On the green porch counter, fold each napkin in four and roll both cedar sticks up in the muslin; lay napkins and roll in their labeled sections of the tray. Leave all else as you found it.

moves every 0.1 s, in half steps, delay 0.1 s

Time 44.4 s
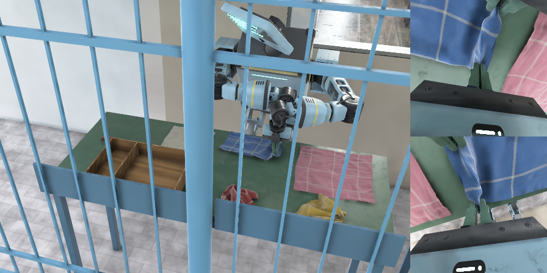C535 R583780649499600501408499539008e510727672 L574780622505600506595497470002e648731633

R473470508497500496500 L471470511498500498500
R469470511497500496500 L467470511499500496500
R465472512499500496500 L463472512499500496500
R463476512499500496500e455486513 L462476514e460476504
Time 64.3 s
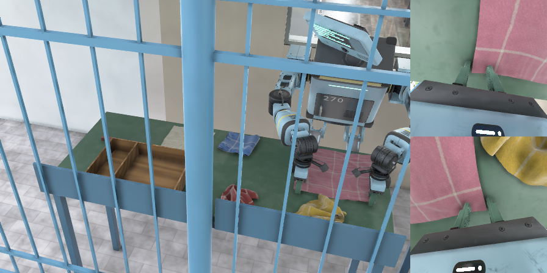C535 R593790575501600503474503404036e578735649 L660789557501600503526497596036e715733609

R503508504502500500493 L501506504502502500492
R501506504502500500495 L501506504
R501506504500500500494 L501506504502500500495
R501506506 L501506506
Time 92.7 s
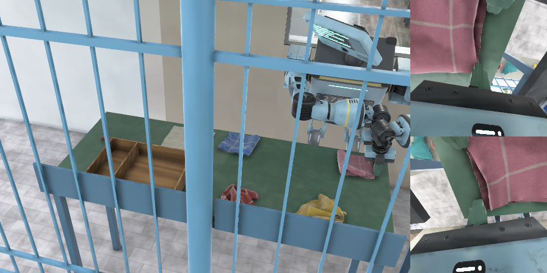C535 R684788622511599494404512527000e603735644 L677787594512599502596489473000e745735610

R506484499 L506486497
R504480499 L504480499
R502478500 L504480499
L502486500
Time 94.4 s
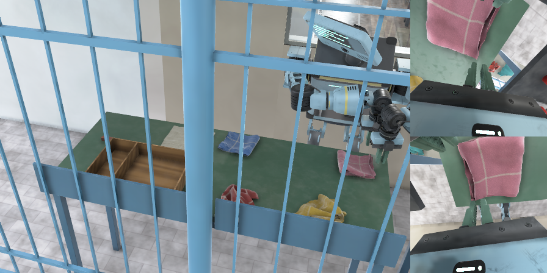C535 R673769623500600500401500513012e599725645 L675769593500600500600500499011e749728611

R461490494500468500503e466494505 L491488495500474500500
R456490491500468500500e463490508 L489488494500472500500
R453490487500466500503e465492508 L489486494500470500504
R453490483500464500500e467498507 L489486494500470500500
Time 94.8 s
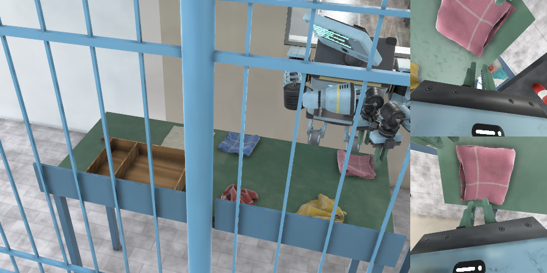C535 R664767621500600500401500489020e592724646 L673766592500600499598500519014e746726610

R450492479500464502503 L489490494502470500500
R449488474500464502500 L487486494500468500500
R449492472500464500503 L487490494500468500504
R446492468500462500500 L487490494500468500500e484484499
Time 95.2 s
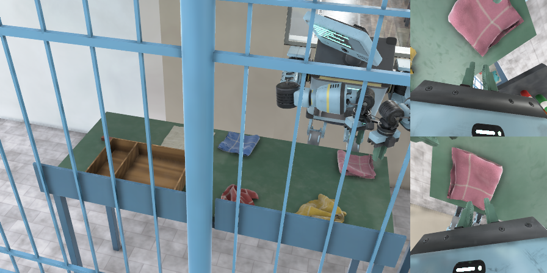C535 R654764616500600500407500463026e584723647 L670763590500600500591500541018e743724610

R446494464500462500503 L487490492500468500500
R445494462500464500500 L487492492500468500500
R447496460500464500503 L487494492500468500504
R449496457498464502500 L487494492500470500500
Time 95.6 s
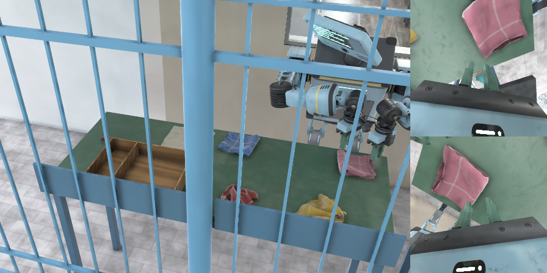C535 R642763609501600500421501439032e578724649 L668761589500600500578500562022e740722609

R448496455498466502500 L487494492500470500500
R450496455500466500500 L487496492500470500500
R452498453500468500505 L487496492500472500504
R454498455500470500500 L487496494500474500500
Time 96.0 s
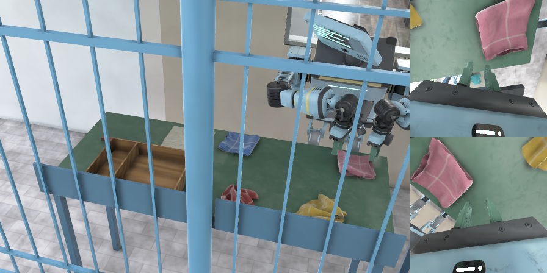C535 R631762599500600500440500420035e576724650 L665760587500600500562500578026e736721609

R456498454500470500500 L489498494498476500500
R458498454498472502500e512488496 L489498494498478500500
R460500454498474502504e515488496 L489498494500478500500
R463498455498474500500e521492491 L489498494500478500500
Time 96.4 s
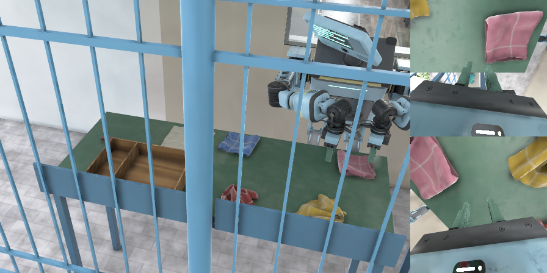C535 R622762589500600501458501409040e577723650 L662759585500600499547501588030e733721609

R465500455500474500500e527494492 L489500494500478500504
R465500455500476500500 L489502494500480500500
R467500459500480500500 L491502493500482500500
R480498475498488500500 L493500497500488500500
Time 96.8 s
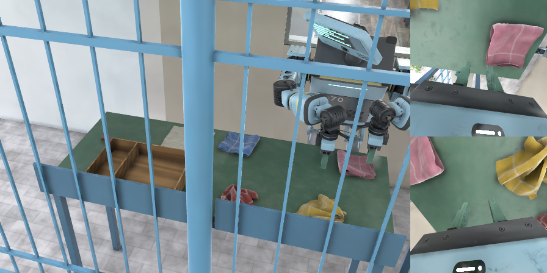C535 R614762579501600501476501403044e583722648 L660759584501600499531500595034e731720609

R493500491
hold
hold
hold
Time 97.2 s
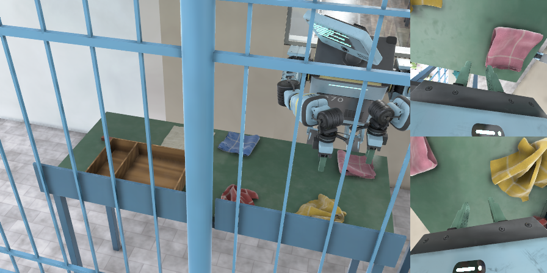C535 R611761576501600500481500402044e586721647 L659759584501600499526500596034e730720609

B506495501
B515488501
B526480502
B534474503
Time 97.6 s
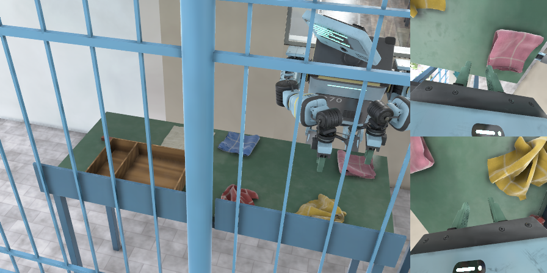C535 R608761573500600500482500402044e583721645 L656759581500600499526501597034e727720607

B539470504
B541469504
B539471504
B534475503
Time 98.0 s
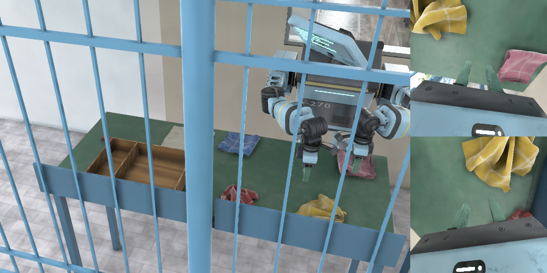C535 R592762559500600500483500402044e568721632 L639759568501600499525500597034e712720596

B526481503
B515488502
hold
hold
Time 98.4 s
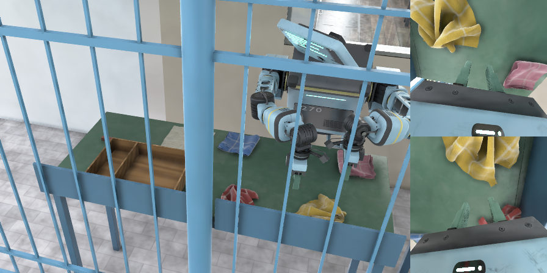C535 R583762551501600500483500401044e557721623 L630759560501600500524500597034e701720587

hold
hold
hold
hold
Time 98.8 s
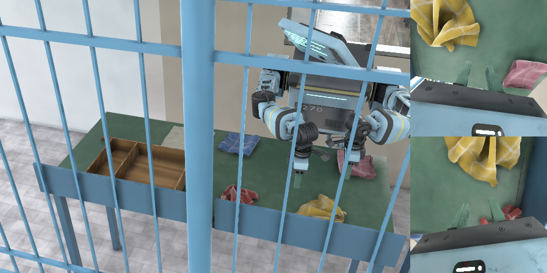C535 R584762552500600500483500401044e557721623 L631759561501600500524500597034e702720587

hold
hold
B506501500
B517504500
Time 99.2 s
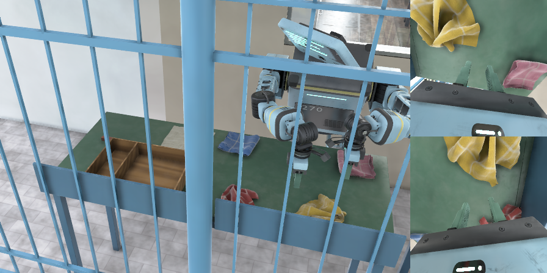C535 R584761552500600500483500401044e557721623 L631759561501600499524500597034e702720587

B527506500
B528506500
B518504500
hold
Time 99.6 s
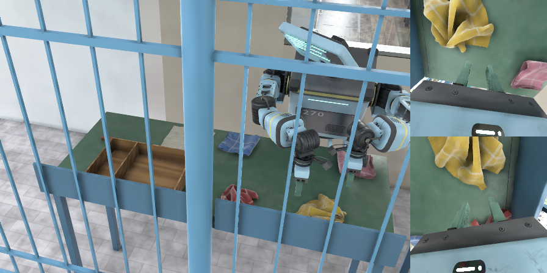C535 R583762540500600500483500401044e556721614 L631760549501600500524500597034e701720578

hold
hold
hold
hold
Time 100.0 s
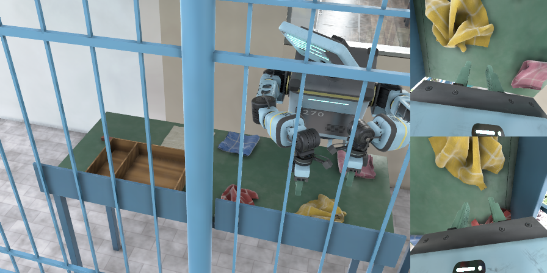C535 R584761541500600500483500401044e556721612 L631759550501600499525501597034e701720576

hold
hold
R500512498500494500500 L495514507
R499528494500486500500 L488530512498502500500
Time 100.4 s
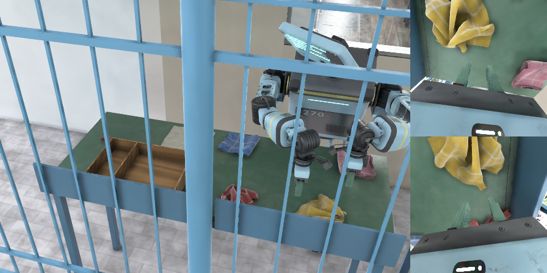C535 R584762541500600500484500401044e556721612 L631759550500600499524500597034e701720577

R499538494500482500500 L484542517
R499542494500480500500 L485544519498502502500
R499546494500478502500 L484548517496502503500
R499548494500478502500 L484552515
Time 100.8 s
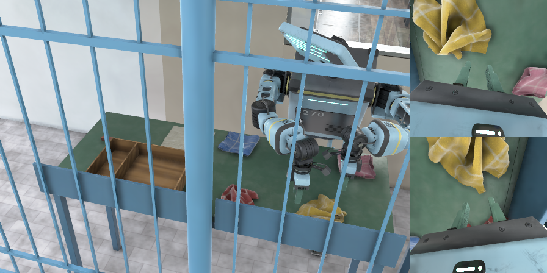C535 R583770540500600500497500400044e556725612 L627768554500600498526502597034e701724576

R499548494500484500500 L486552514498502502500
R499546494500492500500 L487550510
R501540496500496500500 L491544507e494516499
R501534496 L493538505
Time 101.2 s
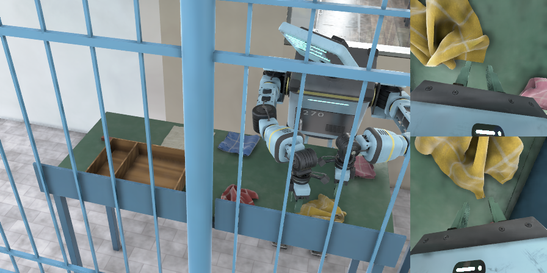C535 R583780538500600500508500400044e558730611 L624779556499600497527504596034e700730576

R500520498 L496522503
hold
hold
hold
R500510498 L500510500
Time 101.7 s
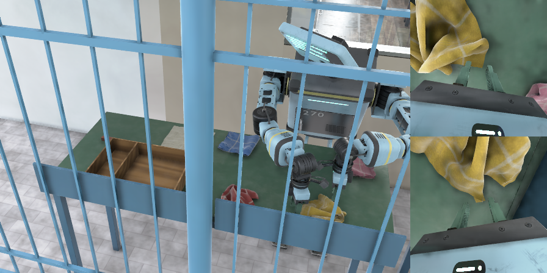C535 R583784538500600500508500400044e558733611 L624783556499600497527504596034e699732576

R500520498 L498518500
R500524498 L496524501
R498522498 L496522501
R498514498
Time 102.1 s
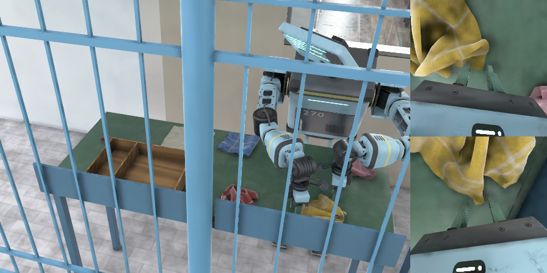C535 R583787538500600500508500400044e559735611 L623786556499600497527504596034e699734576

L500504500
hold
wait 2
L500502500
R500502500
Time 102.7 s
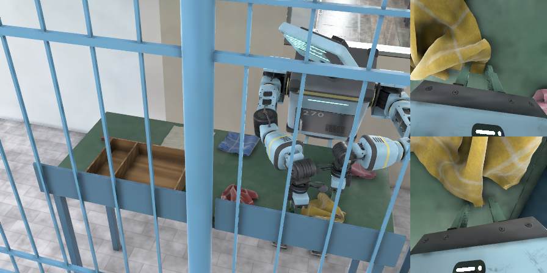C535 R583789538500600500508500400044e559736611 L623788557499600497527504596034e699735576

R500504500 L500504500
R500506500 L500504500
L500504500
R500504500 L500504500
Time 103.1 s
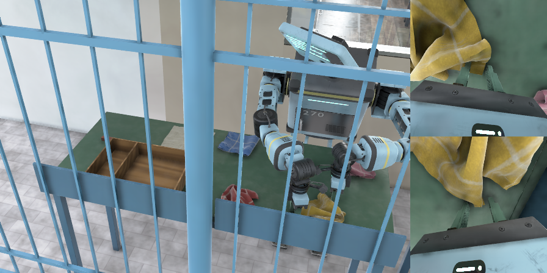C535 R583789537500600500508500400044e559736611 L623789557499600497527504596034e699735576

R500504500 L500504500
R500504502500500500496 L500504500500500500497
R500504500 L500504498
R500506500500500500496 L499504496500500500497
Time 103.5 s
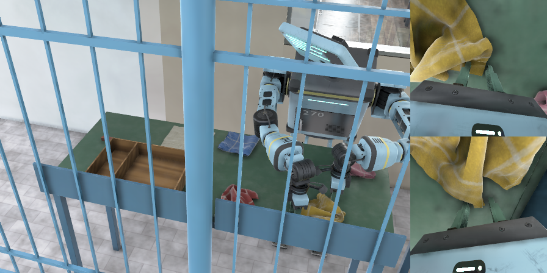C535 R583790538500600500508500400040e559736611 L623789557499600497527503596032e699735576

L499504494
R500506498500500500496 L499502494498500500495
L499502494
R500506498500500500496 L499504494500500500497
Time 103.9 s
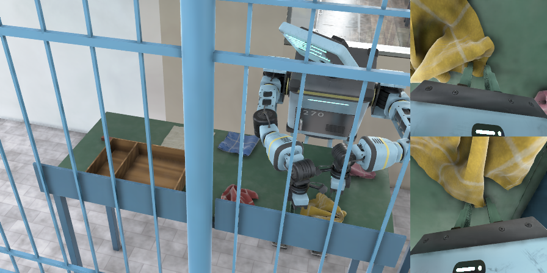C535 R583790538500600500508500400033e559736611 L623789556499600497527504596025e698735576

hold
R500504498500500500494 L499502494500500500497
hold
R500504500500500500497 L499504496
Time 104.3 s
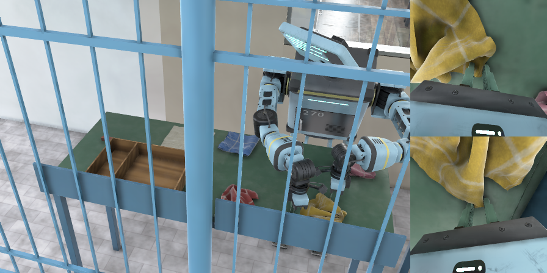C535 R583790538500600500508500400024e559736611 L623789555499600497527504596019e698735576

L499504496
R500504498500500500495 L499502496500500500496
L499504496
R500506498498500500496 L499504496500500500497
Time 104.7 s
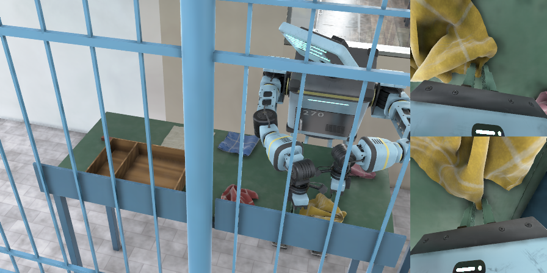C535 R583790538500600500508500400016e559736611 L623789555499600496527504596015e698735576

L499504496
R500504498500500500494 L497504496502500500494
R500504498500500502494 L497504492502500500494
L498504490
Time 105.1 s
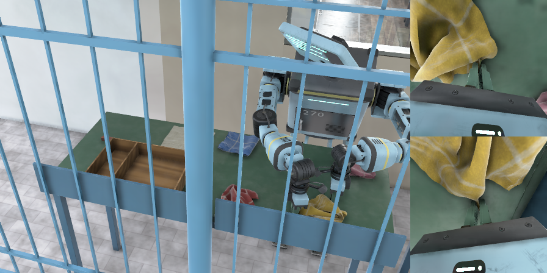C535 R583790538500600500508500400005e559737611 L622789554499600496527504596004e697736576

R500504498 L499504492
hold
hold
hold
